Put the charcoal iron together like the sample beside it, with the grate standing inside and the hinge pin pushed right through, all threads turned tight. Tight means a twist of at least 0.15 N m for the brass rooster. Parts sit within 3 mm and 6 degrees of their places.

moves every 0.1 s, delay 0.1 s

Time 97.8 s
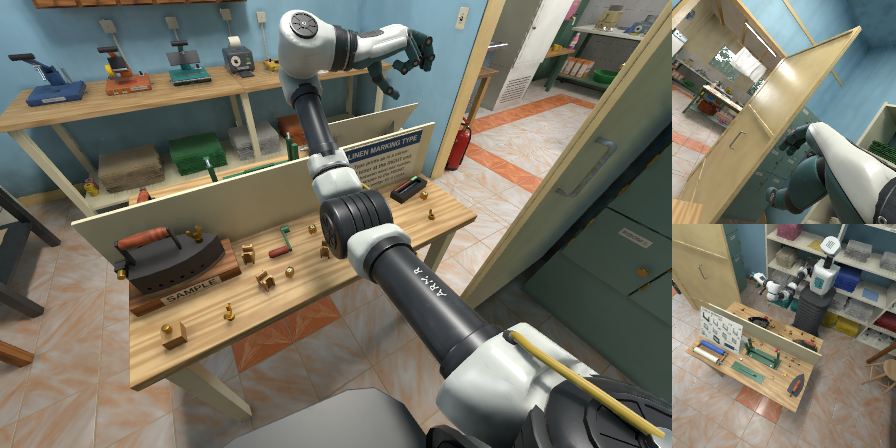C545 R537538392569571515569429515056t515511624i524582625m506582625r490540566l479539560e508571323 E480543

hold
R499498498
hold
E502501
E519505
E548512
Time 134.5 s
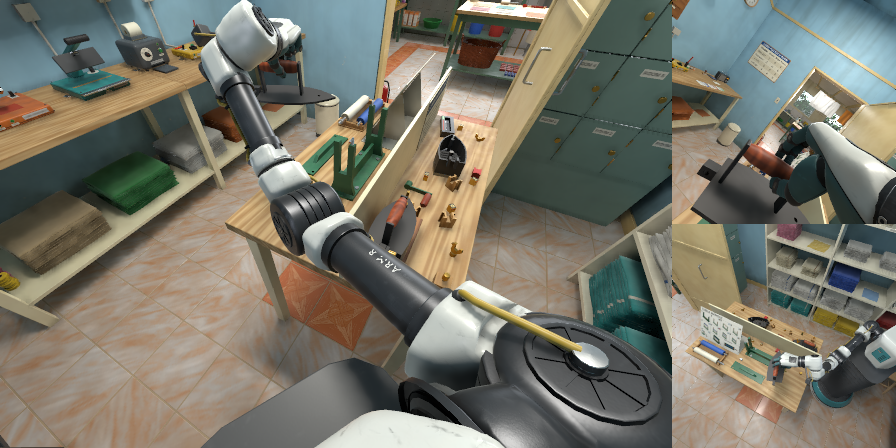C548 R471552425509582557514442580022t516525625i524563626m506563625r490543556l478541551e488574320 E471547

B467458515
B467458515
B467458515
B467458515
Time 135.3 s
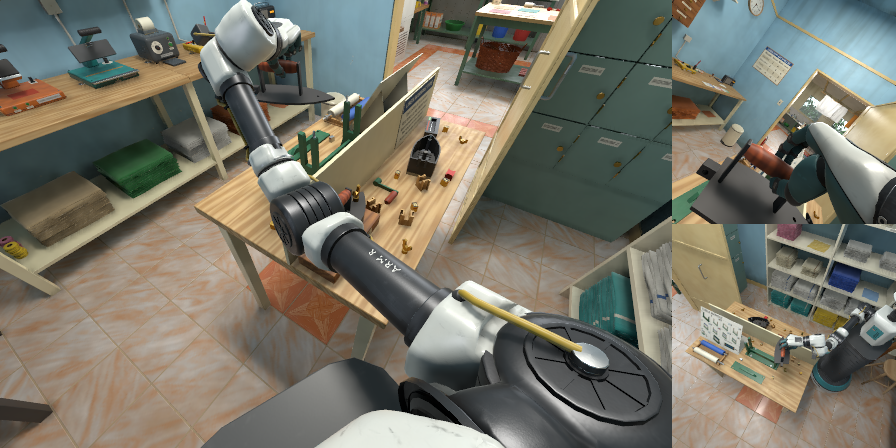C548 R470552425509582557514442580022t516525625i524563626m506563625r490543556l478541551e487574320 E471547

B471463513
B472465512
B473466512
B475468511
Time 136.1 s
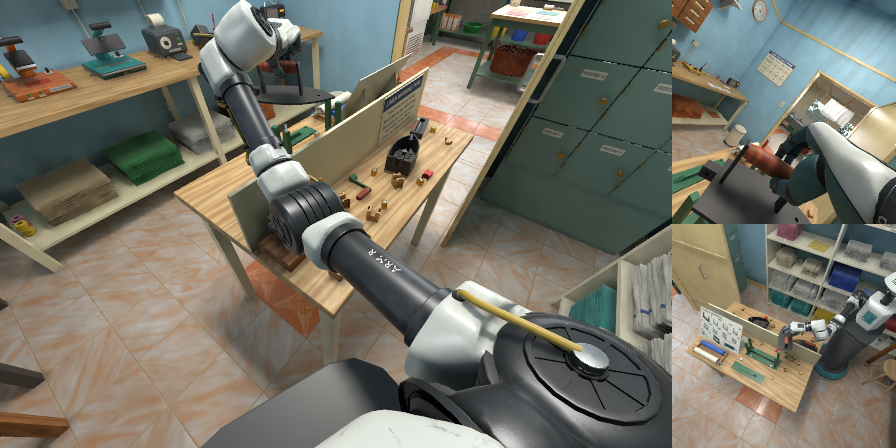C548 R470552425509582557514442580022t516525625i524563626m506563625r490543556l478541551e488574320 E471547

B485481507
B487484506
B489486505
B491489504
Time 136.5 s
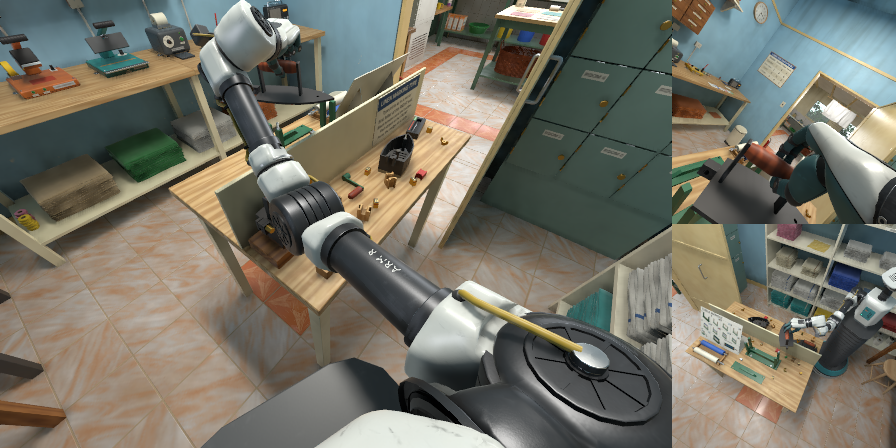C548 R470552425509582557514442580022t515526624i523564626m506563625r490543556l478541551e488574320 E471547

B494493503
B497496501
hold
B499496501
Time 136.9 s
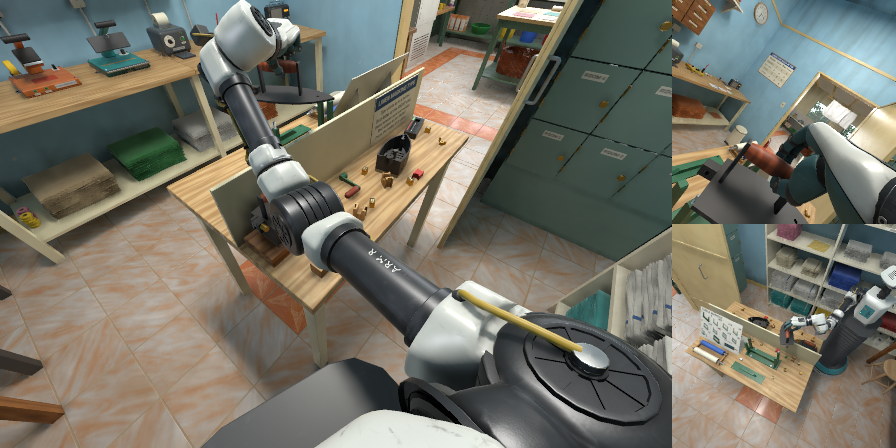C548 R470552425509582557514442580022t515526624i523564626m506563625r490543556l478541551e489574320 E471547

B499490503
B499483505
B499477506
B498471508
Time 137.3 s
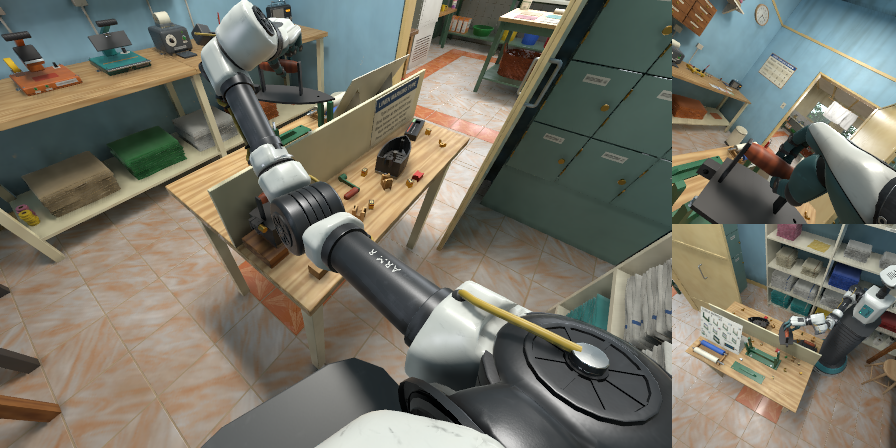C548 R471552426510581557514442580022t515526624i523564626m506563625r490543556l478541551e490574320 E471547

B498466510
B498462511
B498457512
B497452513
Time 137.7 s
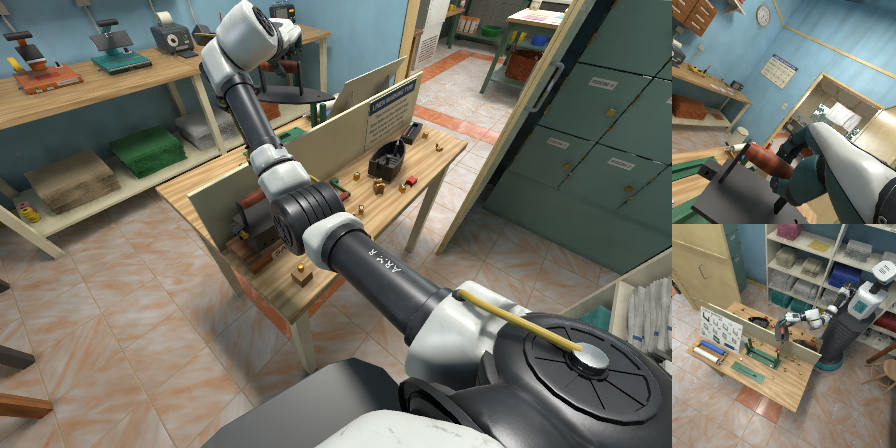C548 R471552426510582557514442580022t515526624i523564626m506563625r490543556l478541551e489574319 E471547

R501496498 B497449514
B497447515
B497446515
B497444516
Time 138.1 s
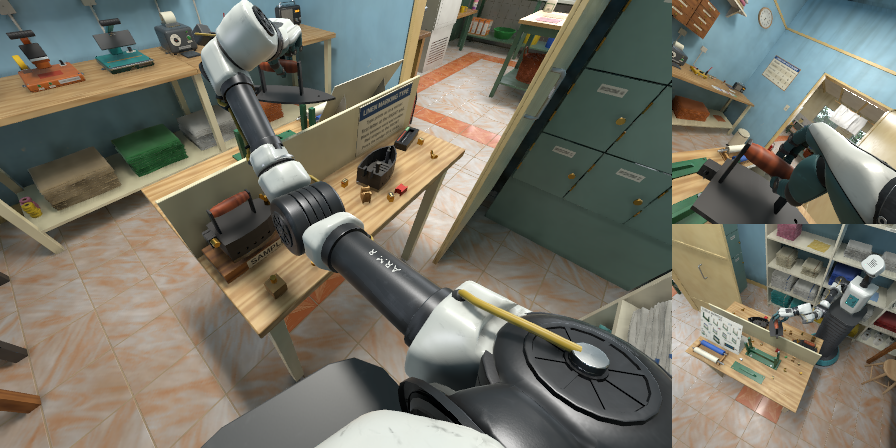C548 R471552426509582557514442580022t515526624i523564626m506563625r490543556l478541551e488574318 E471547

B497444516
B497443516
B497444515
B497445515
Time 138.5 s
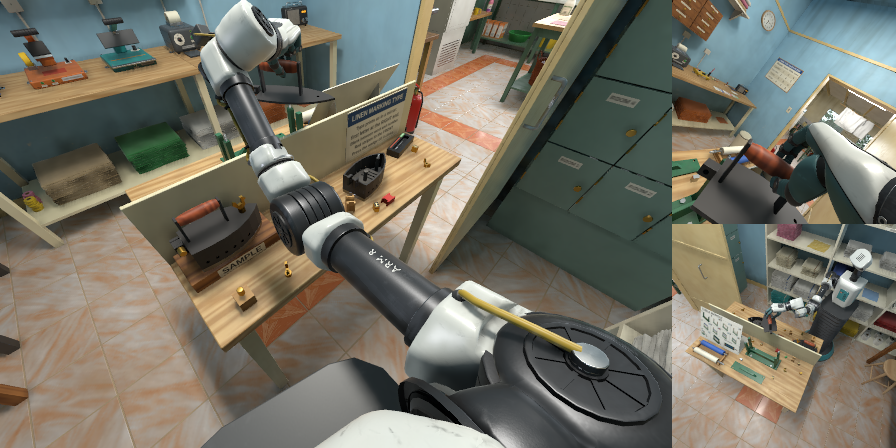C548 R470552425509582557514442580022t515526624i523564626m506563625r490543556l478541551e490574319 E471547

B498448514
B498451514
B498455513
Rt502525492m500492497 B497459512
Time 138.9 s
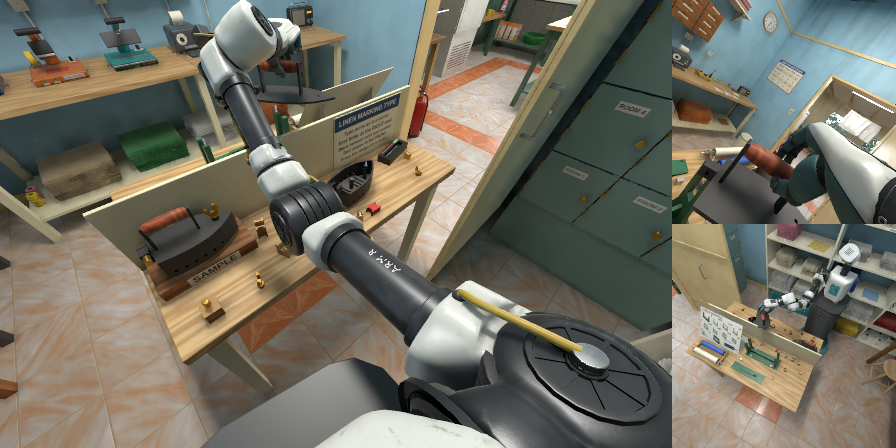C548 R470552425509582557514442580022t515526624i523564626m506563625r490543556l478541551e487574318 E471547

B498464510
B498469508
B498474507
B499480506
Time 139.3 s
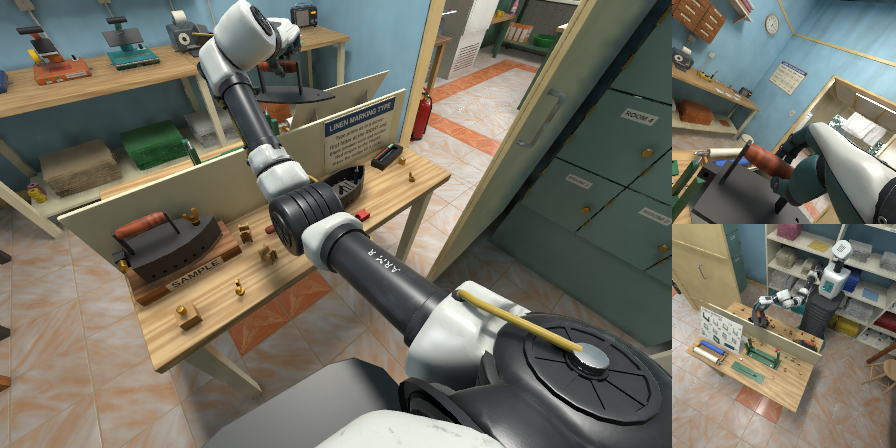C548 R470552425509582557514442580022t515526624i523563626m506563625r490543556l478541551e489574319 E471547

B500487504
B500493502
hold
hold
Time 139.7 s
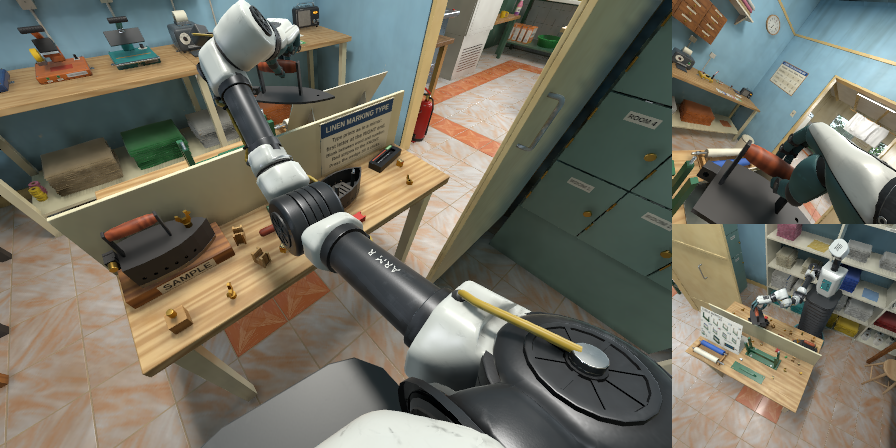C548 R470552425509582557514442580022t515526624i523563626m506563625r490543556l478541551e489574319 E471547

hold
hold
hold
hold
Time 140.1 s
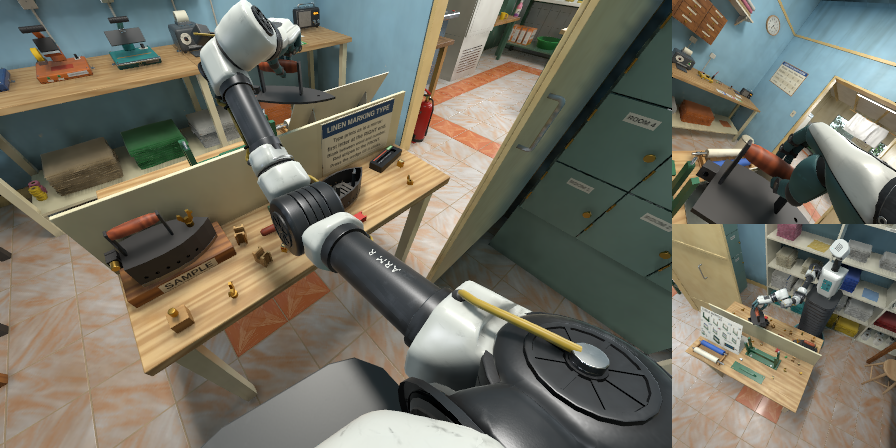C548 R471552425509582557514442580022t515526624i523563626m506563625r490543556l478541551e490574319 E471547

hold
hold
hold
hold
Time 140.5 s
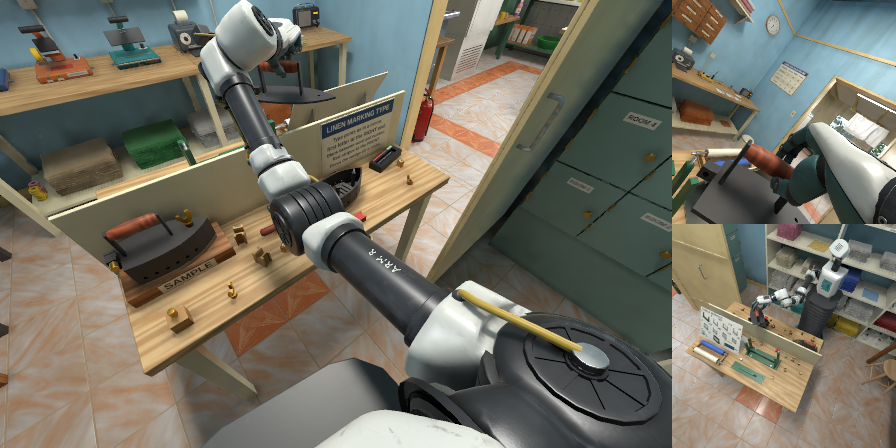C548 R470552425509582557514442580022t515526624i523563626m506563625r490543556l478541551e490574319 E471547

hold
R507496502498498501500
R514495508496495502500
R524493513495491502500
R529492516494488503500
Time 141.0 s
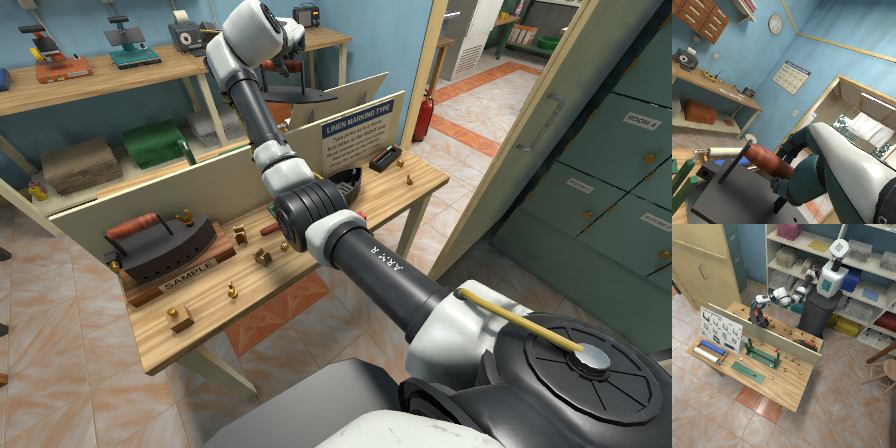C548 R473552427507583555512445582022t515526624i523563626m506563625r490543556l478541551e492573321 E471547

R534492515494486503500
R535493512495484503500
R534496506497483503500
R532501501498482503500
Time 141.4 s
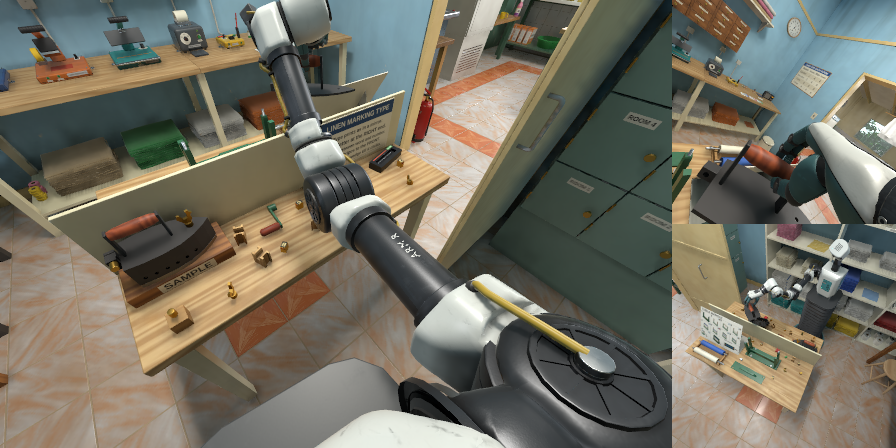C548 R485551434494587548498452588022t515526624i523563626m506563625r490543556l478541551e504570328 E471547

R530510495500481503500
R528519491502481503500t504525492
R524528486504481502500
R520535482505481501500
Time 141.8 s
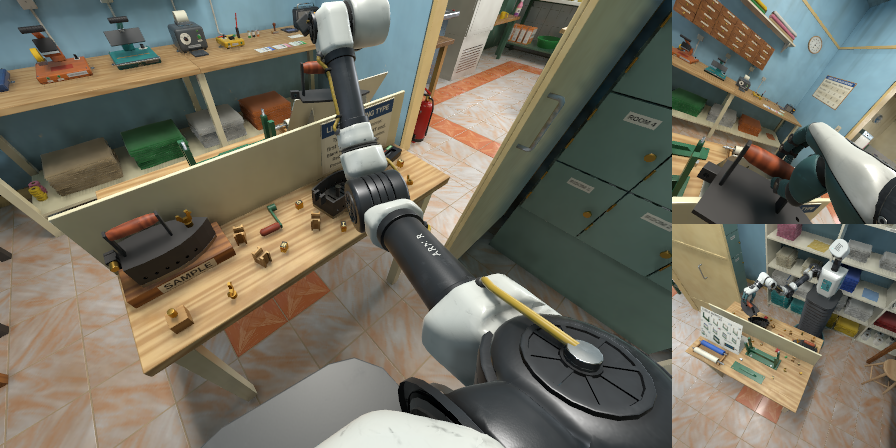C548 R497556433479587544478452585022t514526624i523563626m506564625r490543556l478541551e521578332 E471547

R515542478505481501500
R512547475504482501500
R509548472504483502500
R506548471504483502500
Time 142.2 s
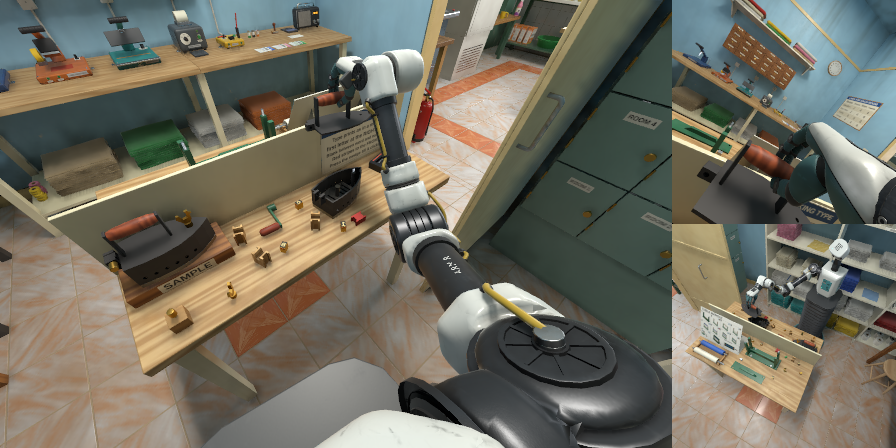C548 R504575424465584543455445571022t515526624i523563626m506563625r490543556l478541551e548598323 E471547

R503547472503484501500
R502546474503486501500
R501542480502491501500
R500537487501495501500
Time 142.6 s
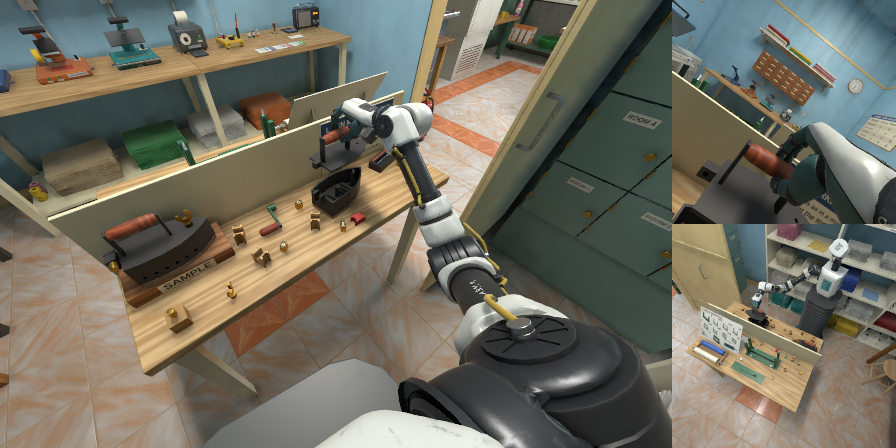C548 R504595414456581539442441557022t515526624i523563626m506563625r490543556l478541551e563605313 E471547

R499527494
R499520497
R500509498
hold
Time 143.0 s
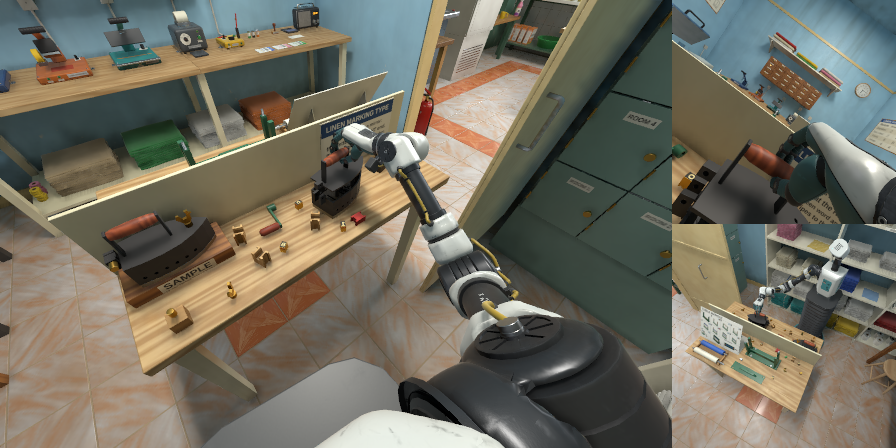C548 R504606412454580538441441555022t515526624i523563626m506563625r490543556l478541551e565608310 E471547

hold
hold
hold
hold
hold
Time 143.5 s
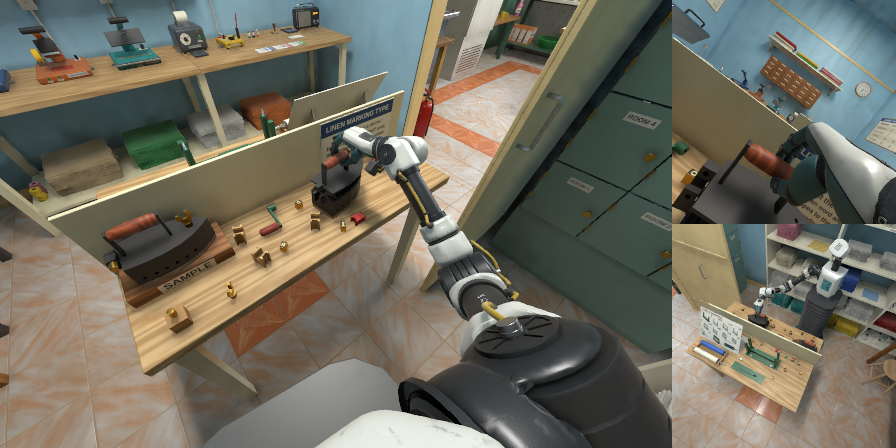C548 R504607412454581538441441555022t515526624i523563626m506563625r490543556l478541551e565608309 E471547

R499496499
hold
hold
hold
R500499497500499500500
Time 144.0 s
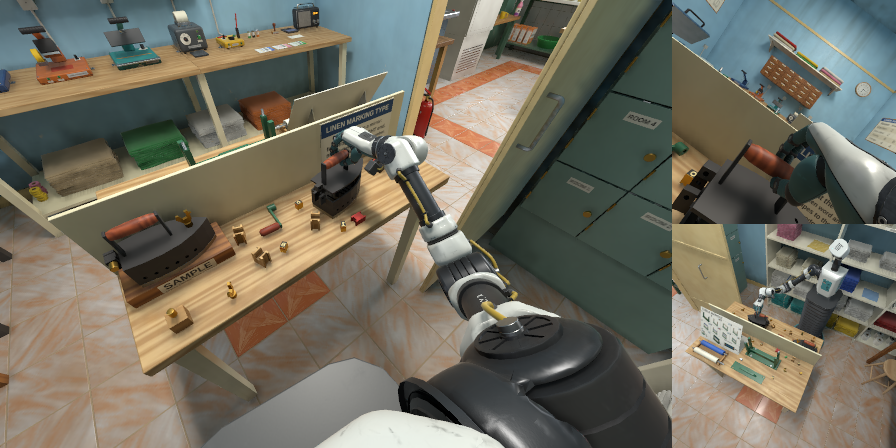C548 R504607412454581538441441555022t515526624i523563626m506563625r490543556l478541551e564608309 E471547

R500501497500498500500
R500503497
R499503497500499499500
R499504497
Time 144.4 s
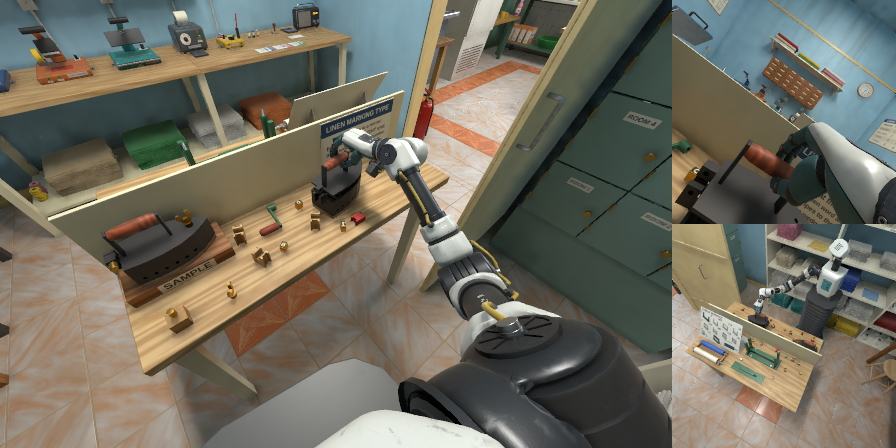C548 R504609412454581537440441554022t515526624i523563626m506563625r490543556l478541551e565608309 E471547

R499503498
R500503498
R500502498
R500503498
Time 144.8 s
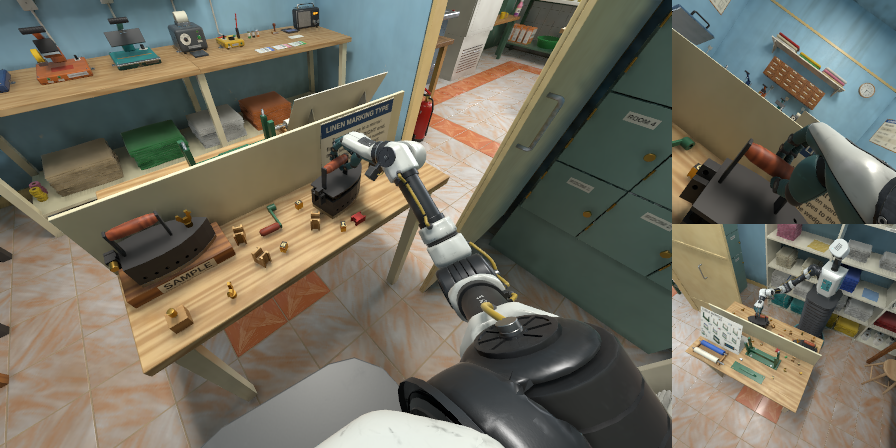C548 R504611412454581537440441554022t515527624i523564626m506563625r490543556l478541551e564609309 E471547

hold
hold
hold
hold
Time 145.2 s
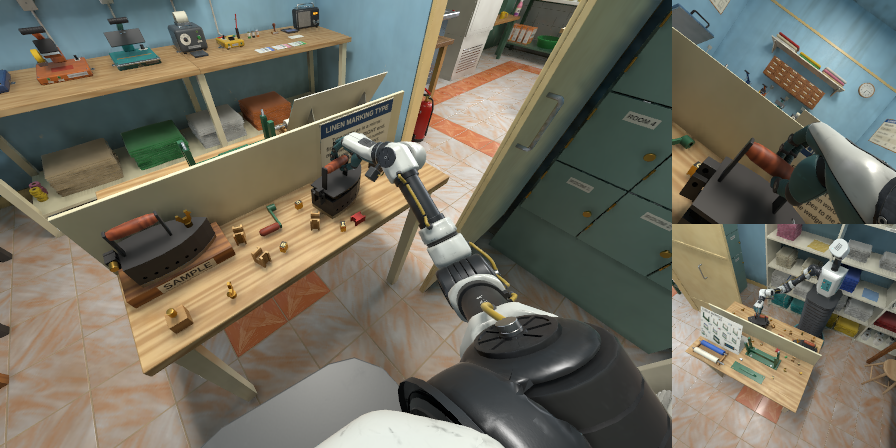C548 R504612412454581537440441554022t515527624i523564626m506564625r490543556l478541551e564609309 E471547

R498495496
R498490496t505525492m500491496
R498487497
R499486498
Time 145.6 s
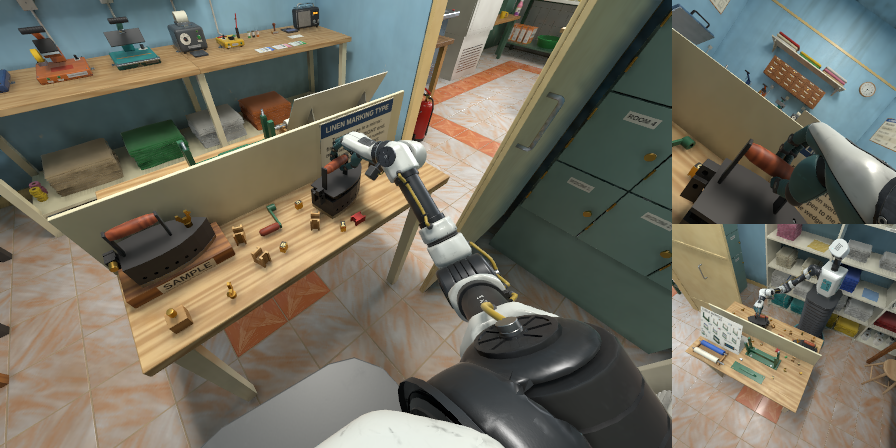C548 R504611412454581536440442554022t515526624i523564626m507563625r490543556l478541551e564609309 E471547

R500489498
hold
hold
hold
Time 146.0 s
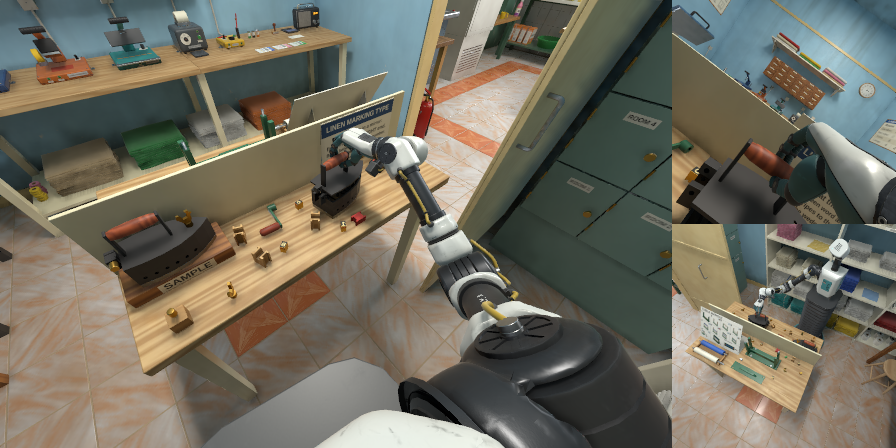C548 R504608412454581537440442554022t516526624i523564626m507563625r490543556l478541551e564608310 E471547

hold
R500497498500499500500
R500498498500498500500t502525492
R500498499500498500500
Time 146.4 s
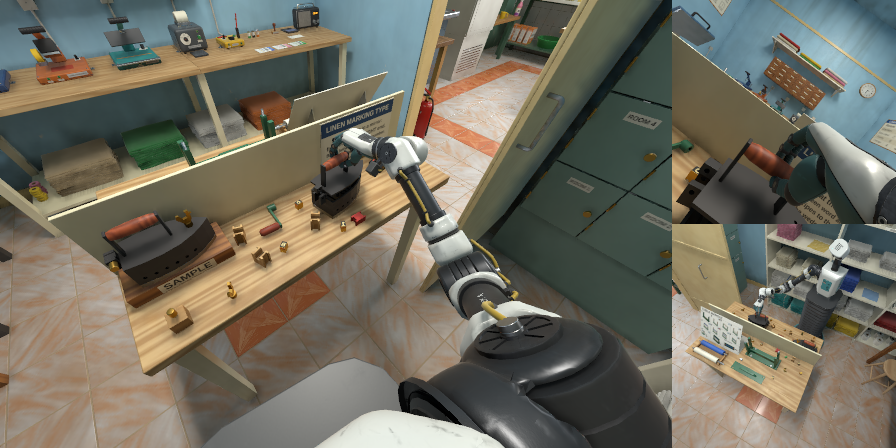C548 R504609412454581536439442554022t516526624i523564626m507563625r490543556l478541551e565608310 E471547

R500498499500498500500
R499498498501498500500
R500500498
R500502498500499500500
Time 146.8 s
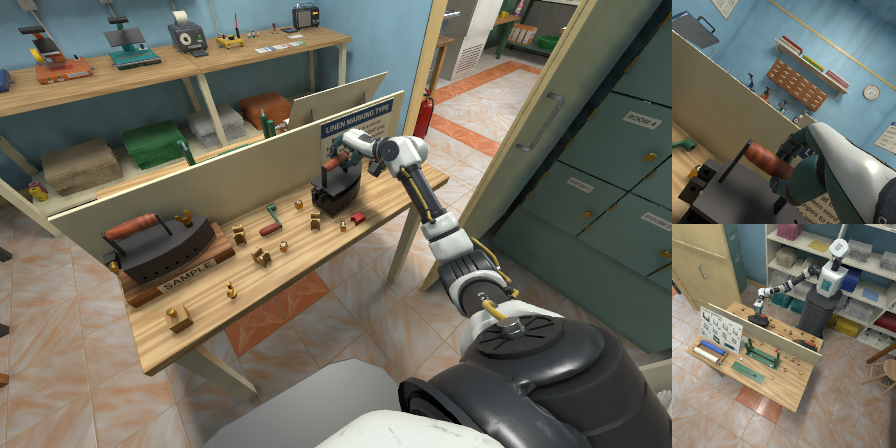C548 R504609412453581535438441551022t516526624i523563626m507563625r490543556l478541551e565607310 E471547

R500503498
R499503498
R499503498
hold
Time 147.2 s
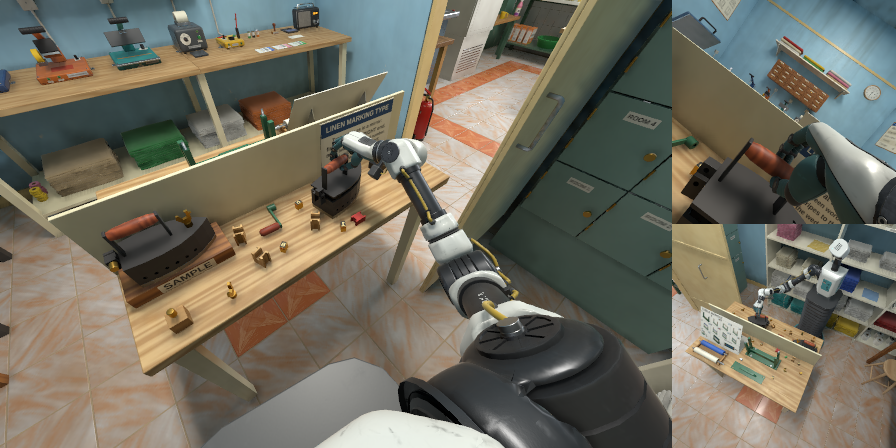C548 R504611412453581535437441551022t516526624i523564626m507563625r490543556l478541551e564607310 E471547

hold
hold
hold
R498495497
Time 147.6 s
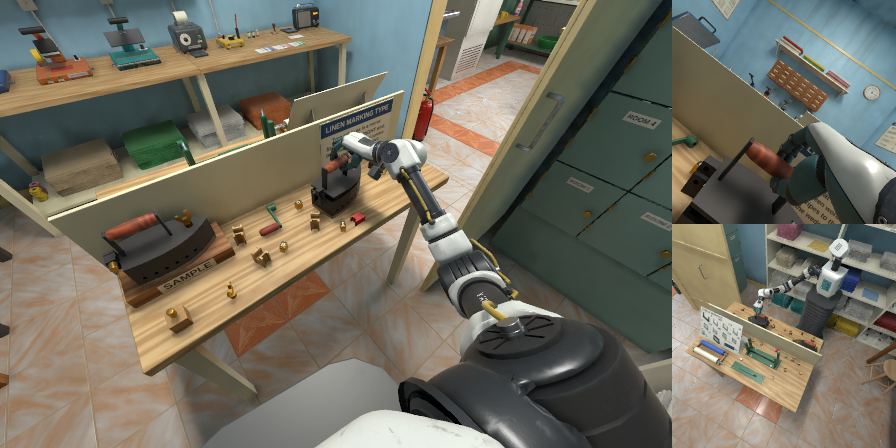C548 R504612412453581535437441551022t516526624i523564626m507563625r490543556l478541551e564608310 E471547

R498490497
R498487497
R499486497
hold
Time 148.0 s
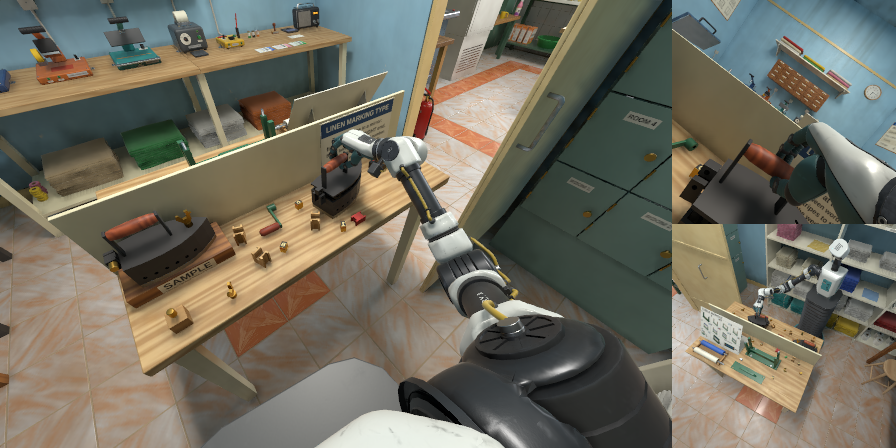C548 R504609412453581535437442551022t516526624i523563626m507563625r490543556l478541551e565607310 E471547

R501494498
hold
hold
hold
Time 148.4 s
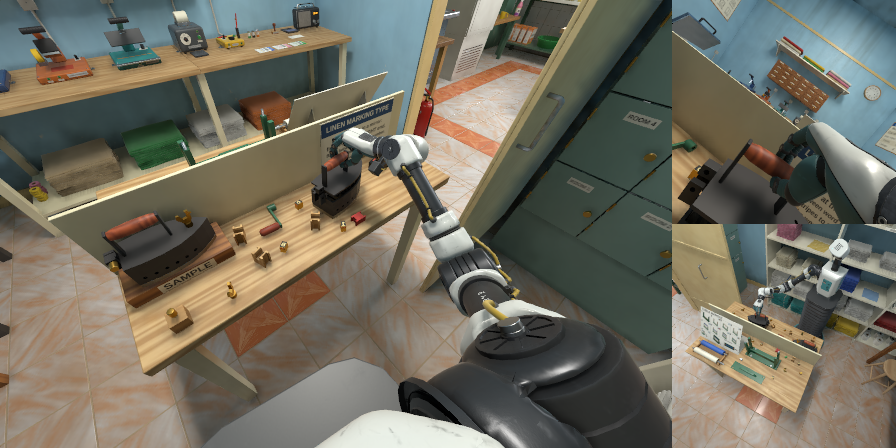C548 R504609412453581535437442551022t516526624i523563626m507563625r490543556l478541551e565607311 E471547

R499497498501501501500
R499499498501502501500
R499503498
R500504498
